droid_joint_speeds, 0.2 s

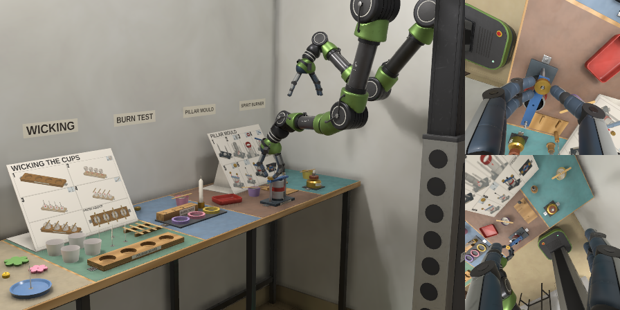R joints 0 32 99 36 -106 136, 631 -156 1250, 0 0 -100, -46 -89 0, 126, tips 0 -76 146, 12 74 147, -12 74 147. L joints -13 9 77 -25 -54 -139, 573 146 930, -1 -1 -100, 94 33 -1, 24, tips 0 21 145, 12 -20 147, -12 -20 147. Torso joints 836. Base. Camera -833 1828 1426, 68 -71 -19, -72 -70 0

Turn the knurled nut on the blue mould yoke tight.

[0.00, 0.00, 0.00, 0.00, 0.00, 0.00, 0.00, 0.000, 0.000, 0.000, 0.000, 0.000, 0.000, 0.000, 0.000, 0.000, -0.15, 0.37, -0.50, -0.60, -1.23, 2.05, 0.78, 0.000, 0.007, 0.005, 0.000, -0.010, -0.001, 0.000, -0.005, -0.001, 0.000, 0.000, 0.000, 0.00]
